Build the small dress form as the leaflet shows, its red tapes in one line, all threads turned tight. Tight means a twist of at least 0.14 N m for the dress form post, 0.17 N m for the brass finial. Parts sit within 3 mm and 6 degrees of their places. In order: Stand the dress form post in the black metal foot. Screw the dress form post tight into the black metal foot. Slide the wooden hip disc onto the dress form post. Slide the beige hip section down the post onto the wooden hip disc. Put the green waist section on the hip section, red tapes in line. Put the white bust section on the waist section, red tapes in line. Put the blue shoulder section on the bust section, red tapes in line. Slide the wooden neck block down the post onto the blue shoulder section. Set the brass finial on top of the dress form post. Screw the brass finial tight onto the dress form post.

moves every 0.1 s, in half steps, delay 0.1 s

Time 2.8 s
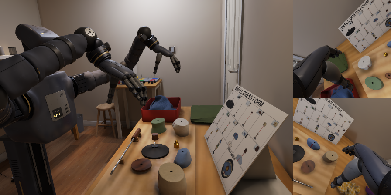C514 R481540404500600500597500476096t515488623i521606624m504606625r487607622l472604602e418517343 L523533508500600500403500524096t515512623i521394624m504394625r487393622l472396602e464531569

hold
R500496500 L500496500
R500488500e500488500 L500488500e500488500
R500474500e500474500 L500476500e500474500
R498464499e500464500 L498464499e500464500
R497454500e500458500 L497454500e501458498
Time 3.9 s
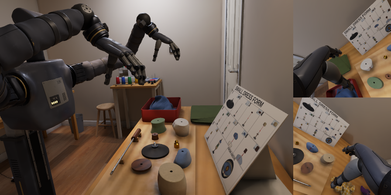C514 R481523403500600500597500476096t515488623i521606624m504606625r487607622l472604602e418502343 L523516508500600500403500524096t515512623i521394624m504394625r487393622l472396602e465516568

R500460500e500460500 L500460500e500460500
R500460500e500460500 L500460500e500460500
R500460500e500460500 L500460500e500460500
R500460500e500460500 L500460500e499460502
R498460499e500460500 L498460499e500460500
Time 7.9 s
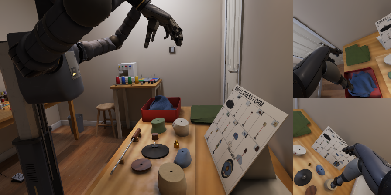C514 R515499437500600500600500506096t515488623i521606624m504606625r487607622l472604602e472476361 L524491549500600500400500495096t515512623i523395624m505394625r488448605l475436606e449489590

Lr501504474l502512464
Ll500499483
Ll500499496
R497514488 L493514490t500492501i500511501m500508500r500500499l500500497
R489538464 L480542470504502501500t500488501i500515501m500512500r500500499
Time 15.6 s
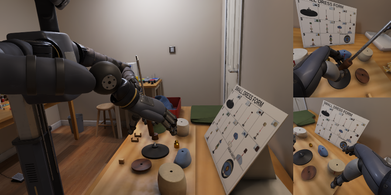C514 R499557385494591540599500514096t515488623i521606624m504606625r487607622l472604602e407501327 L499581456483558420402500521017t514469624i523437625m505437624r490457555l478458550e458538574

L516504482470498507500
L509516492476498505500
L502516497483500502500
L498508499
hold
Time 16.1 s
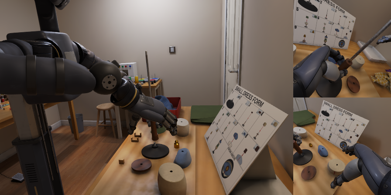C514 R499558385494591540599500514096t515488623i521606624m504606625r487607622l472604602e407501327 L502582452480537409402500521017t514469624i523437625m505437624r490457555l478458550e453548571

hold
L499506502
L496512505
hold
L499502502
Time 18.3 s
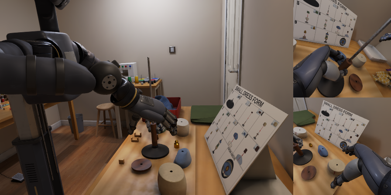C514 R499558385494591540599500514096t515488623i521606624m504606625r488605622l472604602e407501327 L501588452481537409402500521017t515468624i523436625m505436624r490457555l478458550e451551569

Rm502500500r502439474l505451500
Ri502500500r502446453l507438474
Rr504471452l505458454
Rr502494474l503487462 Lt502466484m500518491
Rr500499492l501500483
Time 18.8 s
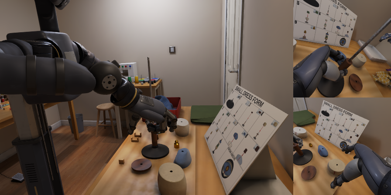C514 R499558385494591540599500514096t515488623i524605624m506606625r490540574l478538571e407501327 L501588452481537409402500521017t515468624i523436625m505436624r490457555l478458550e451551569

Rr500500495l501500494
Rl500500496 L499498502
Rr500500498l500500498
Rr500501499l500500499
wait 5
R500522530506500499500t500504501i500493501m500496500 Lt501473489i499513495m500514493
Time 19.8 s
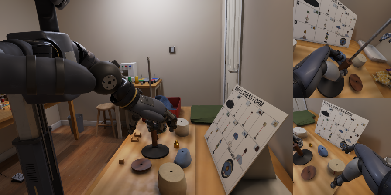C514 R499558385494591540599500514096t515488623i524605624m506606625r490540566l479539560e407501327 L501588452480537409402500521017t515469624i523436625m506436624r490457555l478458550e451551569

R503546562511500498500t500512501i500485501m500488500 Lt500491497i500505499m500505498
R505562584514498498500i500486500m500488500 L500500500t500501500i500499500m500499500
R507568595516498499500t500511500i500496500m500488500 Lt500502500i500498500m500498500
R507572598517498498500t500505500i500498500m500495500 Lt500503500i499497500m500497500
R507574598517494498500i500498500m501500500 L499498504502498501500t500503500i500496500m500496500
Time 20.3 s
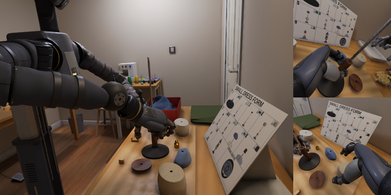C514 R501572405495586550599497515075t515502624i524592625m506592625r490540566l479539560e424506328 L501588452481537409402500521022t515471624i523434625m506434624r490457555l478458550e451551569

R507574598518492499500t500506501i500495500m500498500r500500499l500500499 L502496521510492500500t500513500i500488500m500488501r500502504l500501504
R507572598518492499500t500501500i499500500m500499500r500499500l501500500 L504494538517484500500t500514500i501489500m500488501l500501503
R506570592517492498500i500501500m500498500 L504492541529472504500t500510500r500502507l501502505
R506566582514494498500e527604540 L501488536540462507500r500501504l500501502
R505560556510498500500e508592536 L497484530544458511500l501502503
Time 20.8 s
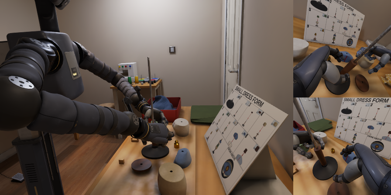C514 R502590430491578563597493522070t515505625i523589625m506590625r490540566l479539560e441522335 L503587459491549413400497508048t515485624i523422625m506421625r490459560l478460554e448549574

R503552532506500499500r500501500e497568528 L493480522544456515500r500500502l501501503
R504530515e495540516 L484480501543456519500m501500500r500500502
R502510504 L476480482540458523500r500500502
L475482474536460525500r500500502l500500501e567514393
L476486472531464526500l500500501e558508389
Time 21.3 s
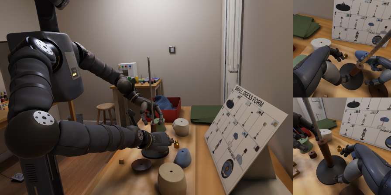C514 R503601439491574566597492523071t515504624i524589625m506590625r490540566l479539560e441537341 L500584464511580441407487465050t515486624i524421625m506421625r490459564l479461558e457552562

L479490474525470524500e541506401
L486492479518476519500e529504422
L491496488510488510500
hold
hold
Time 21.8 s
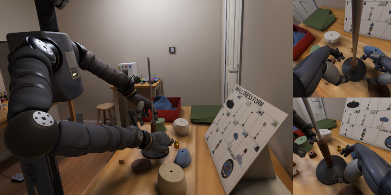C514 R503601439491574566597492523071t515504624i524589625m506590625r490540566l479539560e441537341 L495582459508592460422481440050t515486624i524421625m507421625r490459566l479461559e466554540

R498508509 L508502489500500500500t500496500i500504500m500504500
R496518515 L517506478t500495500i500505500m500505500
R495524516e491534516 L520508473i500505500m500505500
R498522516e488536516 L521508476t500496500i500504500m500505500
R496518515e489530514 L516506479t500497500
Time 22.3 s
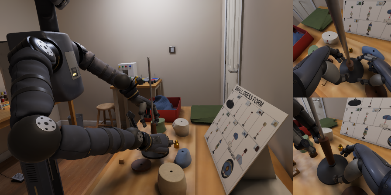C514 R503604442491574566597491523071t515504624i524589625m506590625r490540566l479539560e441542343 L498583455508592461422481440041t515482624i524426625m507425625r490459566l479461559e468553536

R498514513e492522511 L512506484t500497500m500501500
R498508506 L507504490t501487498i500506499m499506498r500500498l500499498
L502500497t500498500i500501500m500502500r500501500l500499500
Lt501492498i500505499m500505499r500500498l500499499
Lt499506501i500497501m500497501r500500501l501500501
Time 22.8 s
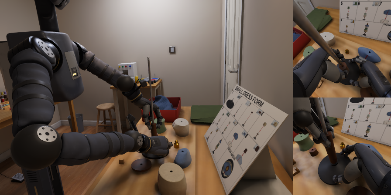C514 R502607444491574566597492523071t515504624i524589625m506590625r490540566l479539560e439546346 L501584451508592461422481440026t516472623i524431625m506432624r490460565l478461558e468553533

hold
R500506500
R500510500 Li500499500l500500501
R499510502
R499512502t498501500
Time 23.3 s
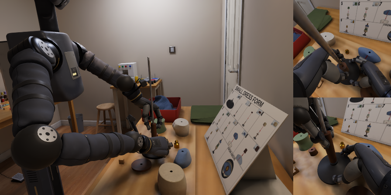C514 R502608444491574566597491523071t517503624i524589625m506590625r490540566l479539560e439546346 L501584451508592461422481440034t515478624i524429626m506429625r490460566l479461559e468553533

hold
Rt496502500
hold
Rt495502500
Lt500496500i500504500m500504500
R499514502t494502500 Lt500488500i500511500m500511500
Rm499499500 Lt501495500i500502500m500502500l500500499
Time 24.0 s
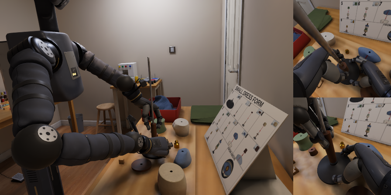C514 R502608444491574567597491523071t518503624i524589625m507589625r490540566l479539560e440546346 L501584451508592461422481440026t515474624i524433626m506433625r490460566l479461560e468553533

R499516502t493503500 Lt500499500i500503500m500501500l500501500
Lt500500499i500502499m500502499
Rt492503500 Lt501494499i500506499m500505499r500500499l500500499
Rm498500501 Lt501490497i499506498m500507498r500500497l501500497
Rt492504500 Lt501493498i499504499m500505498
Rt491504500 L502500501500506500500r500500497l501499497
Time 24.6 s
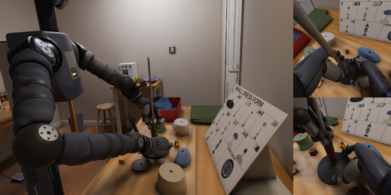C514 R503608444491574567597492523071t517503624i524589625m506589625r490540566l479539560e440546346 L501584451508592461422481440019t515470624i524437625m506435625r490460564l479461558e468553533

R497516500 L504502501500542500500m500504499r500500497
Rt491504500 L509502502500580500500t500494499l501499498e508464576
Rt491504500 L509502502499598502500t500493499i500504499m500505499r500500497l500500498e509452582
Rt490504500 L509502502500600503500m500504499l500500498e507454568
Rt494502499i500499500m500499500 L508502499500600500500t499492498m500505499r500499497l500500498e511452548
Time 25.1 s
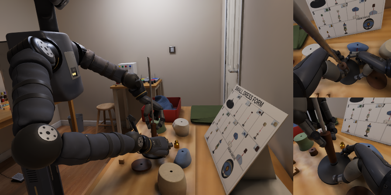C514 R502608444491574567597492523071t516504625i524589625m506590625r490540566l479539560e440546346 L501584452481592465402481504019t516470624i524437625m506436625r490460559l479460554e470544549

Rt498505500i500497500m500497500r500500499l500500499 L508502496500600500500t499491497i499505499m500505498l500499498
Rt499510500i500494500m500494500r500500497l500500498 L505502496499596502500t499490497e525448506
R499516502t498511500l500500497 L504502495499592502500r499499498l500499499e536432489
Rt498509500i500499500m499496500r500500497 L504502495499586502500l500499499e536440472
Rt497507500i500502500r500500497l501500497 L504502495500582500500r500499499
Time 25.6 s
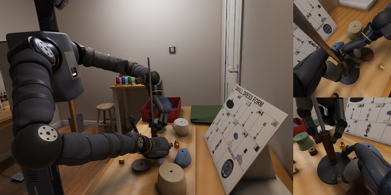C514 R502608444491574567597491523068t518504625i524584625m507590625r490540563l479539557e440546346 L502584451461592493441481579018t515470624i524438625m506436625r490458556l478459551e478528549

Rt497505500i500503500m499497500r500500497 L502502494500586500500
R498516503t497504500m499497500r500501498l500501498 L502502494500594500500
Rt497503500i500502500m499498500l499501500 L500502493500600500500t499491498i499504499r500499499
Rr499501501 L498502493500602500500t499490498
Rt497502500l500500502 L496500495500602500500
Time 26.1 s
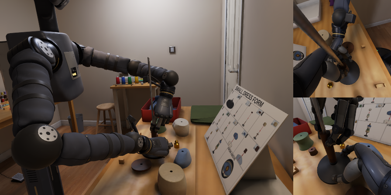C514 R502608444491574567597491523070t519504624i524587625m507590625r490541561l478540555e440546346 L502584451470592526525481595018t515471624i524438625m506436625r490457556l478458551e483528526

R498516503i500501500r500500502 L495500496500600500500t499489497m500504499e506480392
Rr500499502l501500502 L497502498500582500500
R498516503 L498502499500542500500
Rm499499500r500500501
Rr500500501
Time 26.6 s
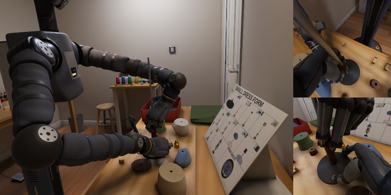C514 R502608444491574567597491523071t519503624i524588625m508590625r490540563l479540557e440546346 L501584451488592538572482567018t515471624i523439625m506437625r490457556l478458551e483525509

R498518503l500499501 L503500500501500498500
Rm499499501r500500501 L503500500501502498500t500494498i500502499m500502499
L502502501501504498500t500499500i500501500m500501500
L502502501500506500500t500501500i500499500m500499500
L502500501500508500500t500502500i500497500m500497500
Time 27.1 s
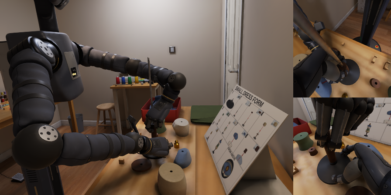C514 R503608444491574567597491523071t519503624i524588625m508590625r490540565l479539558e440546346 L501584451490592538574481565020t516472625i524438625m506436625r490457556l478458551e483525509

L502502501500508500500t500503500i500496500m500496500
Rt496502500 L502502501500508500500t500503500i500496500m500496500
L502500501502502501500i500496500r500500501l500500501
L504500501500490500500i500497500r500502504l500501504
L506500502500464500500r500503505l500501503
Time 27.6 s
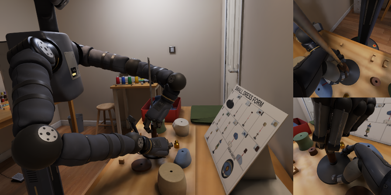C514 R503608444491574567597491523071t519503624i524588625m508590625r490540565l479539558e440546346 L501584450491592539576481562029t515476624i524433625m506432625r490457556l478458551e483525507

L506502505500426500500i500499500r500502506l501502505e505510576
L508502506500400500500m500499500l500500503e501514606
L508500509500390500500l500500503e493514617
L506500509498392499500r500500502l500500502e485510616
L504500508498396499500r500500502e481504606
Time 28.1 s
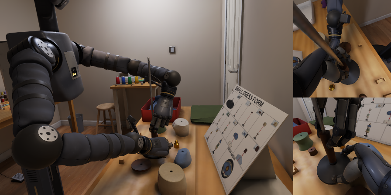C514 R503608444491574567597491523071t519503624i524588625m508589625r490540565l479539558e440546346 L502584451466592522508480598030t515476624i524431625m506431625r490460563l478460557e483528528

L502502507499400502500r500500502e480498587
L500502507499408502500r500500502l501500501
L500500507497414500500e481504553
L501500506497416500500l500501501
L499502504499416502500
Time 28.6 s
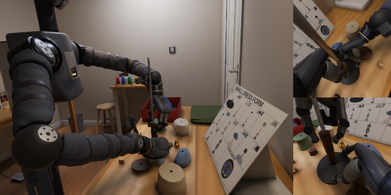C514 R503608444491574567597491523071t519503624i524588625m508589625r490540565l479539558e440547346 L501584451464592483424482562030t515476624i524431625m506430625r490460566l479461559e477529552

L498502506502414501500
L499502504502408501500
L498500503500400500500
L496500502500394500500
L497502500500390500500e498552419
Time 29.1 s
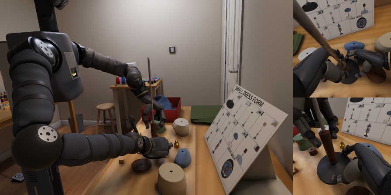C514 R503608444491574567597491523071t519503624i524588625m508589625r490540565l479539558e440547346 L501584452490592461404481479030t515476624i524431625m506430625r490460566l478461560e474540546

L496502499500390500500
L496502499502404501500e493540405
L497502500502444501500
hold
L503502502502498501500
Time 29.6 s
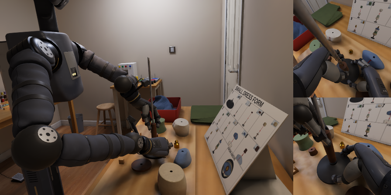C514 R503608444491574567597491523071t519503624i524588625m508589625r490540565l479539558e440547346 L501584452517591463438481424030t515476624i524431625m506430625r490460566l478461560e473548529

R498518503 L502502501
Lt500495500i500504500m500504500
hold
Lt500495500i500504500m500504500
Lt499495500i500505500m500504500
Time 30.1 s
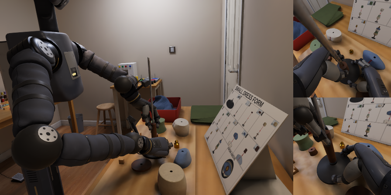C514 R503608444491574567597491523071t519503624i524588625m508589625r490540565l479539558e440546346 L501584452517592463438481424023t516472625i524434625m506434625r490460566l478461560e473548528

Lm500499500
Lt500498499i500501499m500501499
Lt501494498i499502499m500503499r500499498l501499498
Lt501490496i499505498m500505498r500500497
L504502501500514500500t501490497l501499497
L508502503500556500500t501490497i499506498m499505498r500500497
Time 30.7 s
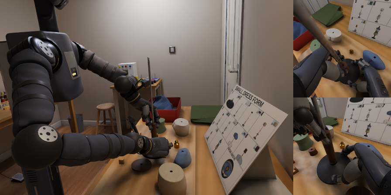C514 R503608444491574567597491523071t519503624i524588625m508589625r490540565l479539558e440546346 L501584451515592463434481427019t515469624i524436625m507435624r490460564l479460557e473548529

L510502507500592500500r500500497l500500498e508456593
L511502506499606502500i499505499m500505499r500500497l500500498e506446599
L510502503499608502500r500500497l500500498e502446584
L510502500500608500500
L507502498500604500500r500499497l500499498e512440534
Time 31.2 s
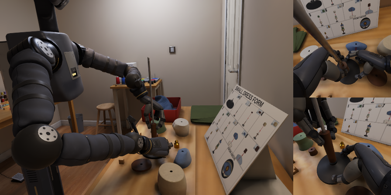C514 R503608444491574567597491523071t519503624i524588625m508589625r490540565l479539558e440547346 L501584452478592467403481512019t516469624i524436625m506435625r491460559l479460554e475534551

L507502498499592502500
L505502496499584502500
R496520502 L504502495499582502500r499499499l500499498
L504502495500580500500
L502502494500582500500
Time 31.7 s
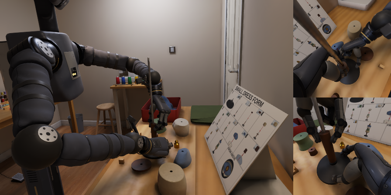C514 R503608444491574567597491523071t520503624i524588625m508589625r490540565l479539558e440547346 L502584452461592491437481575018t515469624i524436625m506435625r490459557l478458552e478526551

R498518503 L502502494500588500500r500499499
L499502494500594500500
L498502493500600500500
L495502494500606500500
L494502495500610500500e511482386
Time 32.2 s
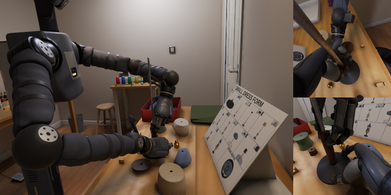C514 R503608444491574567597491523071t519503624i524588625m508589625r490540565l479539558e440547346 L502584451471592527528481594018t515469624i523437625m506435625r490458556l478458551e483527526

L492502497502608501500e503476385
L497500498502572501500
L500500500501528498500
hold
hold
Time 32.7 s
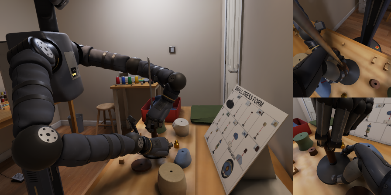C514 R503608444491574567597491523071t520503624i524588625m508589625r490540565l479539558e440547346 L501584451489592538572481567018t516471624i523438625m506436624r490458556l478458551e483524510

L502502501500504500500t501490497i500502499m500503499
L502502501500506500500t500496499i500501500m500501500
L502500501501506498500t500501500i500499500m500499500
L502500501501508498500t500502500i500498500m500498500
L502502501500508500500t500503500i500497500m500497500
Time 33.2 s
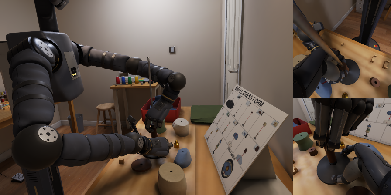C514 R503608444491574567597491523071t520503624i524588625m508589625r490540565l479539558e440547346 L501584451491592539575481563021t516472624i523437625m506435625r490458556l478458551e483523509

Lt500503500i500497500m500497500
L502502501500494500500i500497500r500500501l500500501
R496520502 L503500502500478500500i500497500r500500503l500502504
L506500502500444500500m500499500r500501503l500501503
L508502503500412500500i500498500r500502507l501502505e503514587
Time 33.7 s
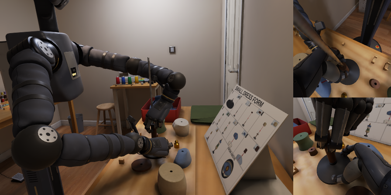C514 R502608444491574567597491523071t520503624i524588625m508590625r490540565l479539558e440547346 L501584451484592537562480576028t515475624i524432625m506432625r490458559l478460554e484525514

L508502506499398502500l500500503e497512608
L508500509497396500500r500500504l500500503e491508613
L506502509500396500500r500500502l500500502e484502608
L504502508500398500500r500500502e481496596
L502500507497406500500e484490575
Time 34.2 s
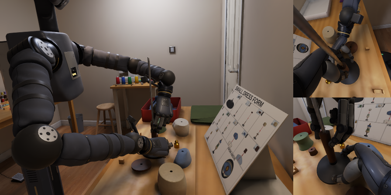C514 R503608444491574567597491523071t520503624i524588625m508589625r490540565l479539558e440547346 L502584451461592507471480594029t515475624i524431625m506431625r490460565l478460558e481526542

L501500506497414500500l501500501e483494560
L501500506499418502500
L500502507499418502500
L500502507500418500500l500501501
L499502504500414500500
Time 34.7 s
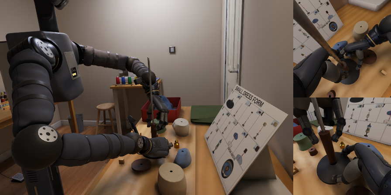C514 R503608444491574567597491523071t520503624i524588625m508589625r490540565l479539558e440547346 L501584452466592479417481552029t515475624i524431625m506431625r490460566l479460559e478525553

L500500503499408502500
L499500502499402502500
L496502502502396501500
L497502500502394501500e502550417
L496502499500394500500
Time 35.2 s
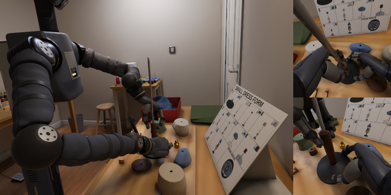C514 R503608444491574567597491523071t520503624i524588625m508589625r490540565l479539558e440547346 L501584452500591459412481457029t515475624i524431625m506431625r490460566l479461560e476540541

L496504499502396501500e494546398
L497504498502408501500e495526406
L498502499503446500500
hold
hold
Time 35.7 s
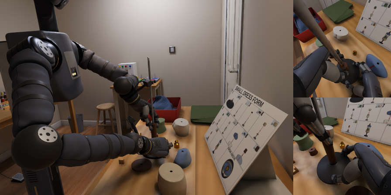C514 R502608444491574567597491523071t520503624i524588625m508590625r490540565l479539558e440547346 L501584452524591468454481413029t515475624i524431625m506431625r490460566l479461560e474546524

hold
hold
hold
L503502500
L504502501
L504502501
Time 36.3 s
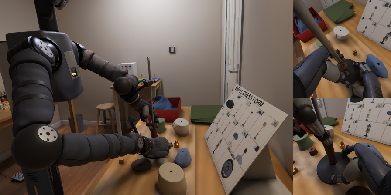C514 R503608444491574567597491523071t520503624i524588625m508589625r490540565l479539558e440547346 L501584452524592468454481413029t515475624i524431625m506431625r490460566l479461560e474546523

hold
hold
Lt500496500i500503500m500504500
Li500509500
Lt500496500m500504500
Lt499496500i500504500m500504500
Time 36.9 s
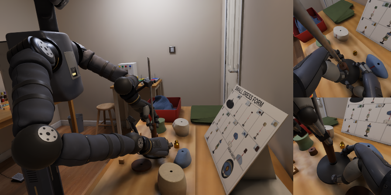C514 R502608444491574567597491523071t520503624i524588625m508590625r490540565l479539558e440547346 L501584452524592468454481413023t516472624i524435625m506434625r490460566l479461560e474546523

Lt499501500i500498500
Lt500499500i500501500m500499500
Lt501494498i499504499m500501499r500500499l500499498
Lr500500497l501500497
L503502500499510502500i500503499l501500497
L505502504499548502500i500503499m500503499r500500497l501500497e513476550
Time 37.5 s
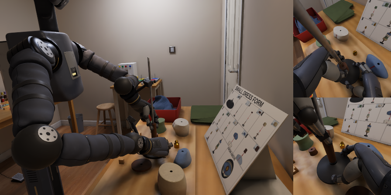C514 R503608444491574567597491523071t520503624i524588625m508589625r490540565l479539558e440547346 L501584452524592467453481414019t515471624i524437625m506435625r490460564l479461558e474546523

L508502506500586500500t500494499i499504499r500500497
L509502504500602500500r500500497l500500498
L510502503502604501500t500492498i499504499m500503499r500500497l500500498e502448594
L509502502502606501500t500491498i499505499r500500497l500499498e501444583
L508502499499604502500t500490498m500504499l500499498e498448566
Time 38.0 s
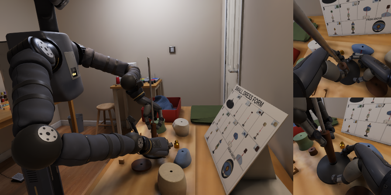C514 R502608444491574567597491523071t520503624i524588625m508590625r490540565l479539558e440547346 L501584452491592462404482477019t516470624i523438625m506436624r490460560l479461554e477536543

L508502499499596502500r500499498l500499498
L507504498499588502500e511446518
L505504496499582502500t500491497i499506498l500499499
L505502496499578502500r499499499l500499499
L505502496500576500500
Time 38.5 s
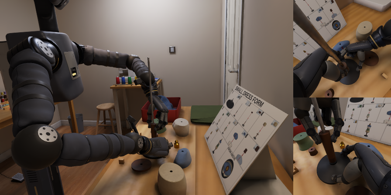C514 R503608444491574567597491523071t520503624i524588625m508589625r490540565l479539558e440547346 L502584452463592484425481563018t516470624i523438625m506436625r490459557l478459551e479521551

L504502495500576500500
L504502495500578500500r500499499
L502502494500588500500
L501502496500596500500
L499502494500602500500
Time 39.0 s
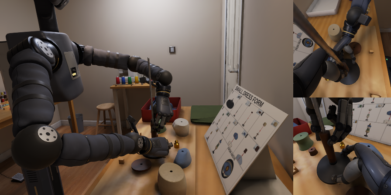C514 R502608444491574567597491523071t520503624i524588625m508589625r490540565l479539558e439547346 L502584451462592512484481597018t516470624i523438625m506436625r490458556l478458551e482523541

L496502495500604500500t499492498i500504499m500503499r500499500e514494391
L496502495500606500500t499494498i500503499m500502499
L497502498500600500500t500492498i500503499m500503499
L498502499500564500500t500491498i499504499
L500500500501524498500t500489497
